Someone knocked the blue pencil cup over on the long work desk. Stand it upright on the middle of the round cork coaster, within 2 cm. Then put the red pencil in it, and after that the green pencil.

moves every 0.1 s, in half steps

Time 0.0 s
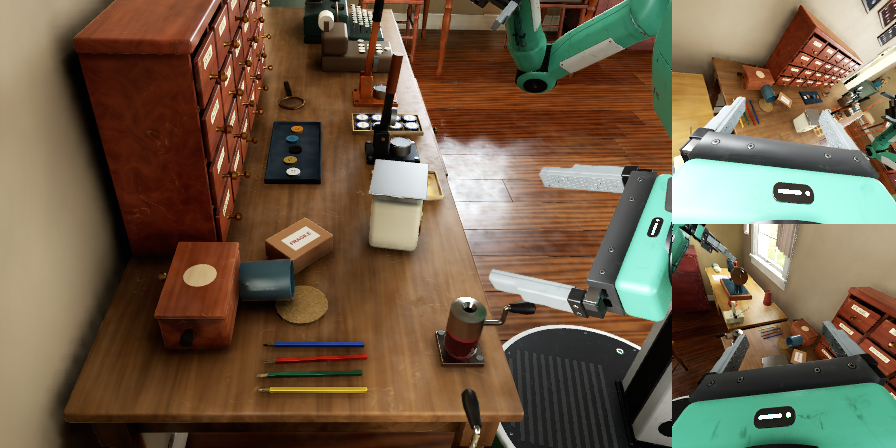C537 R558568498447523418418463543110e630627583 L544577352432535565549456575110e640628326

R504498501 L504498501
L501498503
L499496508501502503500
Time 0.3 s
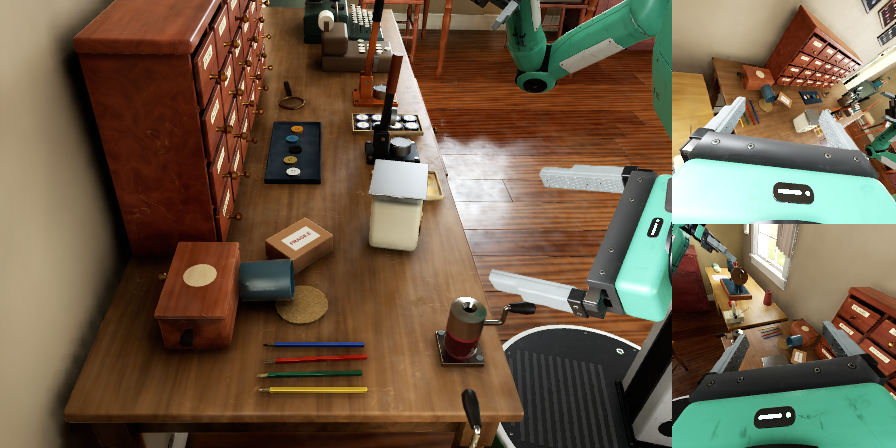C537 R558567498447523418418463543110e630627583 L544577352432535565549456575110e640628326

L496492516503504503500
L490490526507508505500e489498500
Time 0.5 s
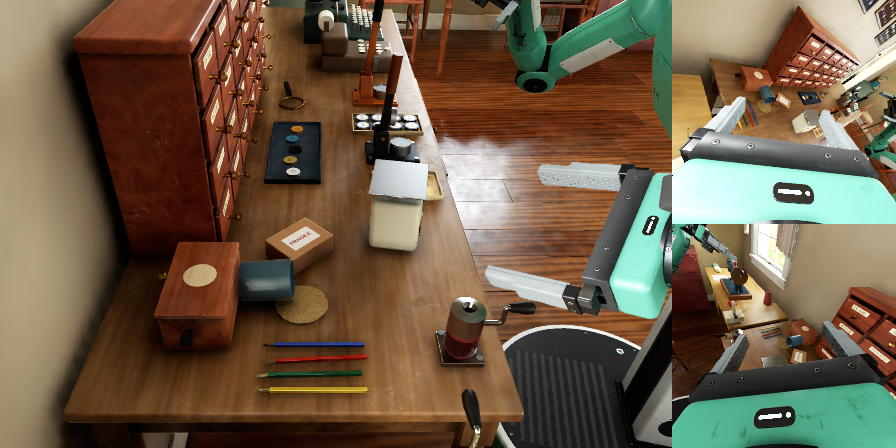C537 R558567498447523419418463543110e630627583 L543576354433533566551456574110e640628327

L484486537510510506500e486498499
L480484546512512509500e482500502
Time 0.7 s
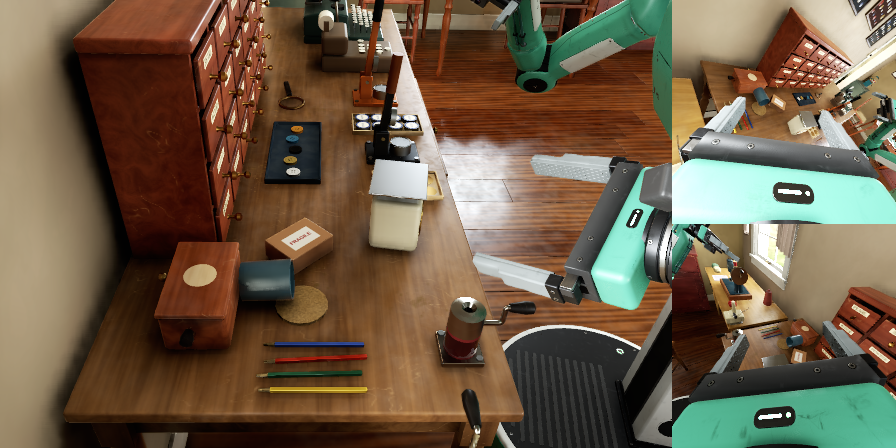C537 R558568498447523419418463543110e630627583 L541575357434529570554455571110e638628327

L477480553515514510500e478500502
L476476561519516512500e475500503
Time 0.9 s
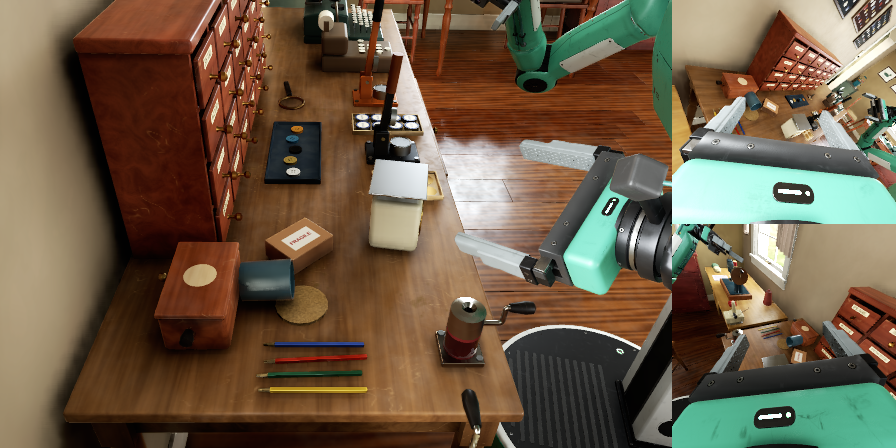C537 R558567498447523419418463543110e630627583 L538573363437523574560453565110e636628327

L474474567521518512500e471500504
L472472573523518511500e466498504
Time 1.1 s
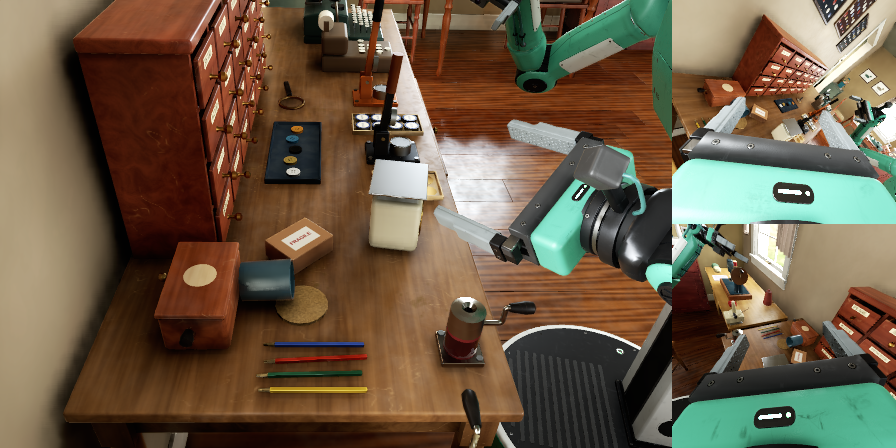C537 R558568498447523419418463543110e630627583 L535571370441515580566451557110e633628327

L470470576526518510500e464498505
L469468580531518510500e461498506
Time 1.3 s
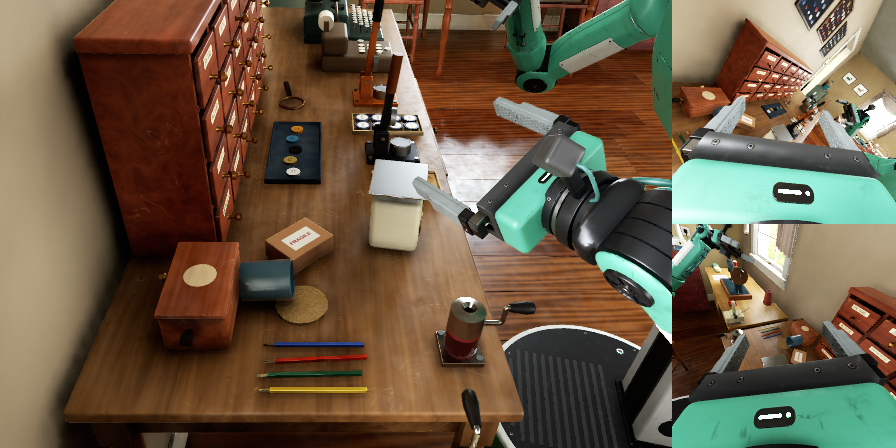C537 R558568498447523419418463543110e630627583 L531568378447505585571448548110e629628328

L469470580534516507500e458494507
L466472581533514502500e458494507
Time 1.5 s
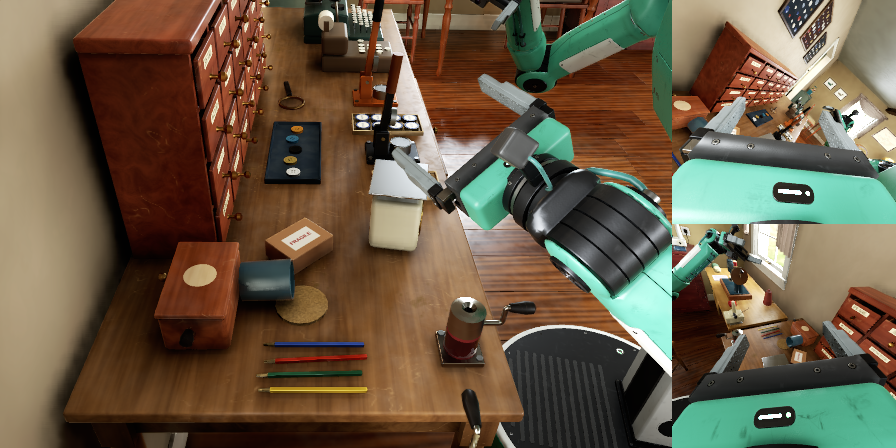C537 R558568498447523419418463543110e630627583 L527565387452493588575445536110e625627328

L462474580534512500500e457492507
L459480578536510497500e454490508
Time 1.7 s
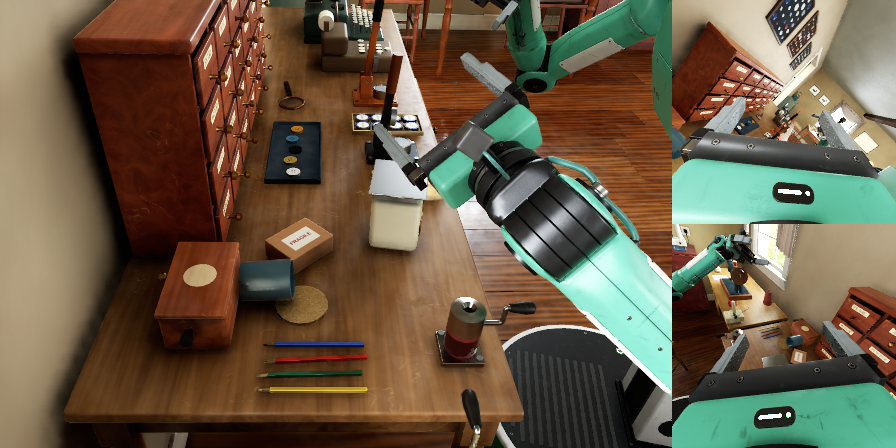C537 R558567498447523419418463543110e630627583 L523562396457482588577441526110e620626329

L455490577534506490500e454490508
L451500575531502486500e454488508
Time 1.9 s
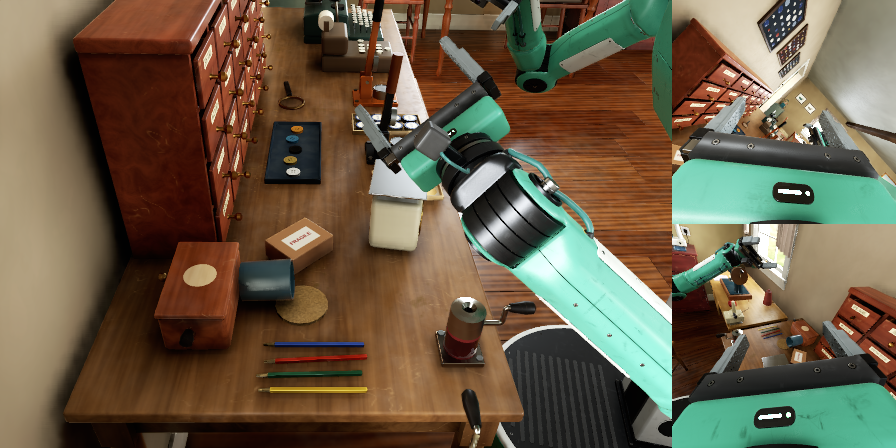C537 R558568498447523419418463543110e630627583 L518561404458472586575436516110e615625330

L448512574528498483500e454486508
L441524574525492480500e453484510
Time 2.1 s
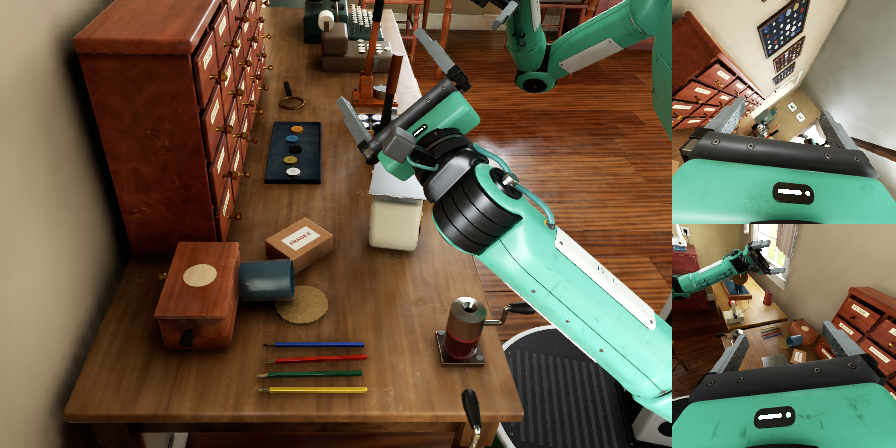C537 R558568498447523419418463543110e630627583 L512563412456465583571430508110e611624330

L434540571519486478500e453484512
L431554567512480479500e451484515
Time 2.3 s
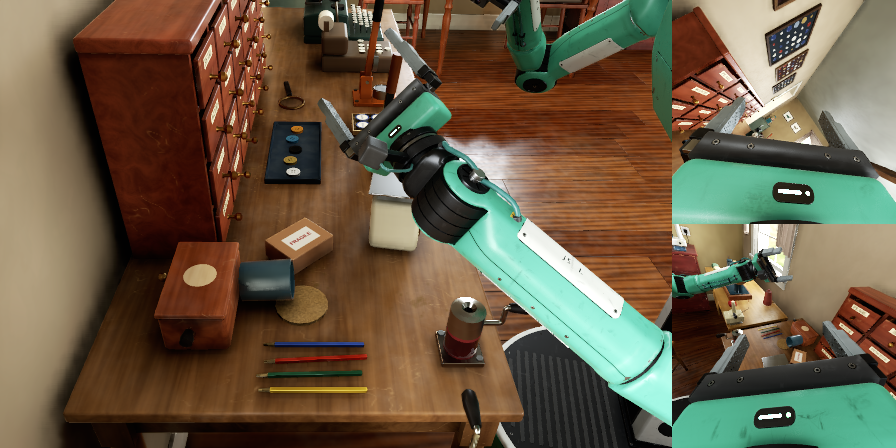C537 R558567498447523419418463543110e630627583 L504567420449463578565424506110e606622332

L430566565504474480500e450484519
L430578565493470480500e446484522
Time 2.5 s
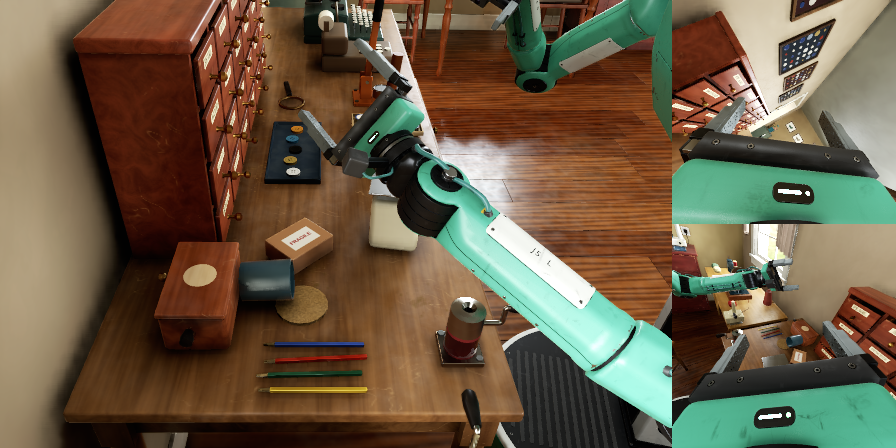C537 R558568498447523419418463543110e630627583 L496574427440466572558419510110e600621334

L432588564484468481500e443482525
L440598560475468482500e443480525
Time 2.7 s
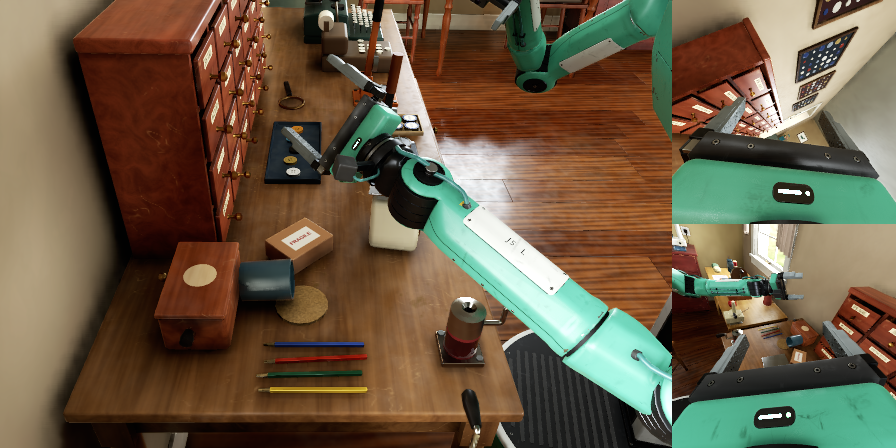C537 R558568498447523419418463543110e630627583 L489583433430474566551416520110e595619336

L449608553466468482500e445476526
L461614545458470481500e447474525
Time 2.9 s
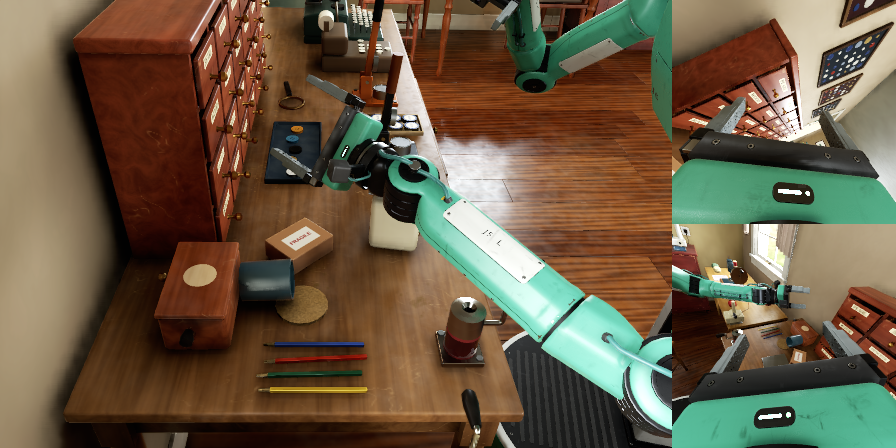C537 R558568498447523419418463543110e630627583 L483595439421486560542417536110e589617339

L472614534453472482500e449472525
L482614525449476482500e452470524
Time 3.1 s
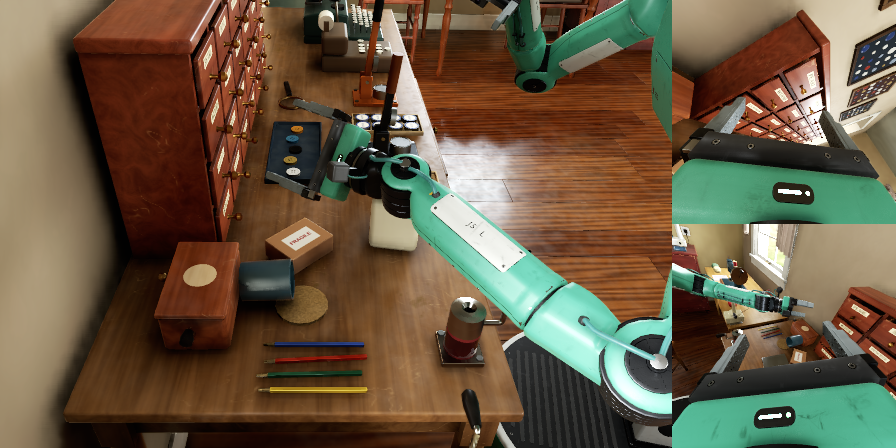C537 R558568498447523419418463543110e630627583 L479608443415501552532422554110e584615342

L489610513447480481500
L496604500446482483500
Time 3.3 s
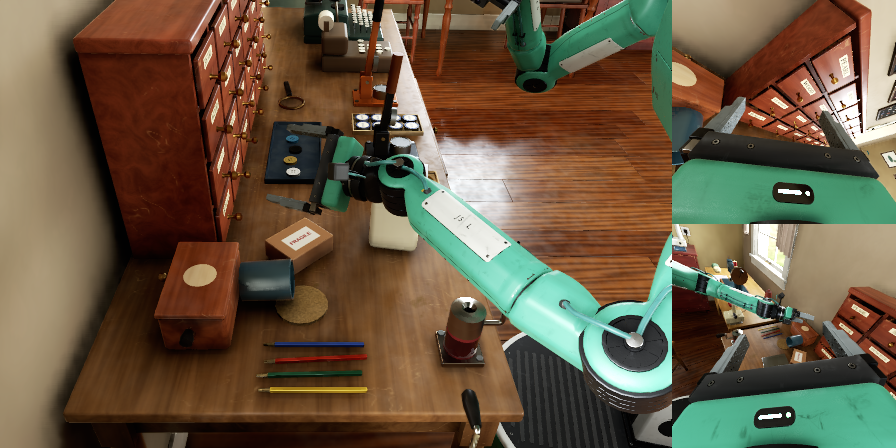C537 R558568498447523419418463543110e630627583 L478620445412516544522432570110e580612344

L502596490446484483500e462472521
L507586483448486484500e464472520
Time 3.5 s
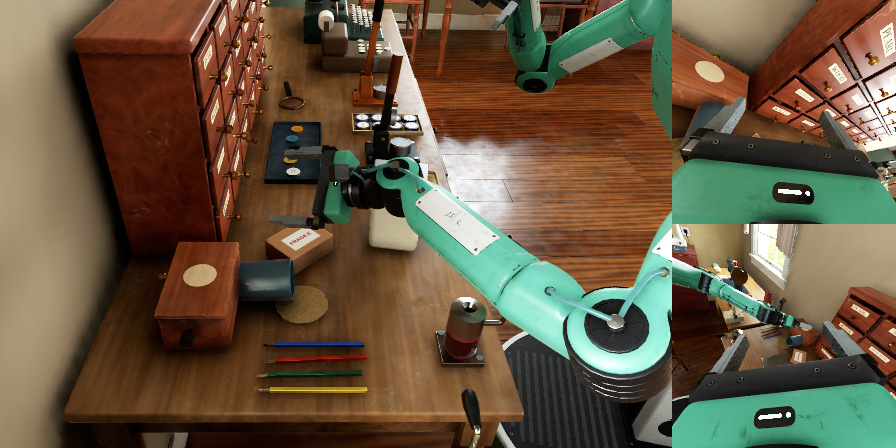C537 R558568498447523419418463543110e630627583 L478631444411529534514447584110e576609346

L508574475451488487500e467472517
L509564471455490489500e473476515
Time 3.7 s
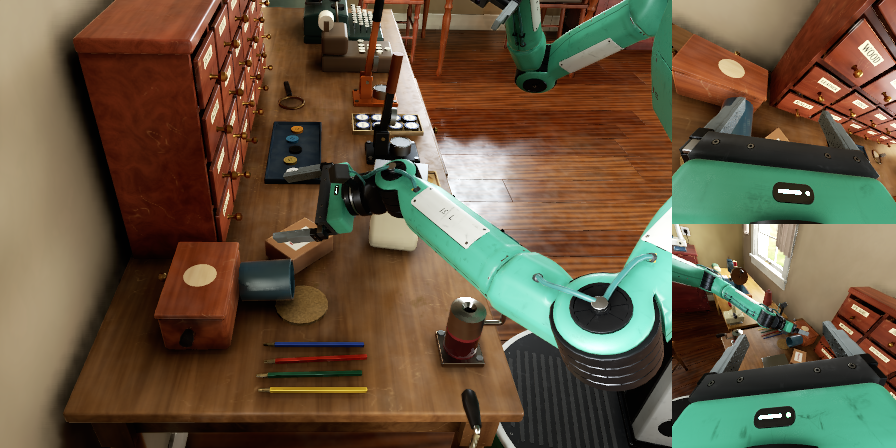C537 R558568498447523419418463543110e630627583 L478640441411539523508463593110e573606348

L510552469459492488500e477478515
L510542469463494490500e480480514
